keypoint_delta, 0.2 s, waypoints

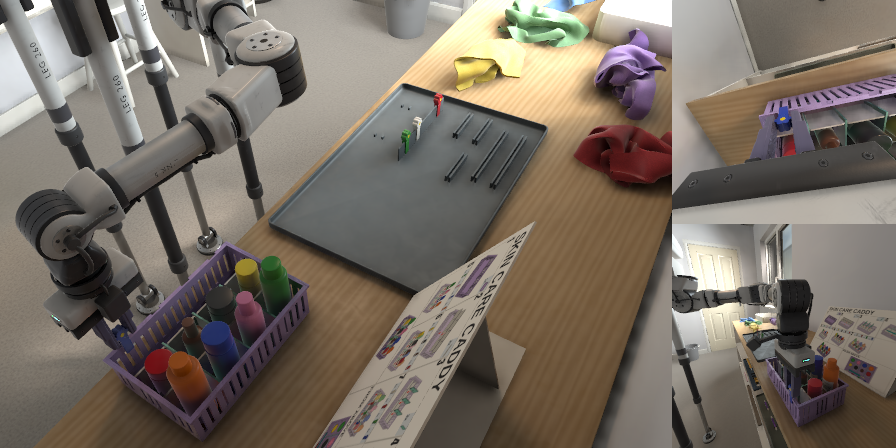R -341 673 436, 0 100 -1, 56 0 83, 21. Base. Camera 1554, -3 73 69, 100 5 0

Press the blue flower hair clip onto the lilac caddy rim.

R500511500512500518488500482 B500500500
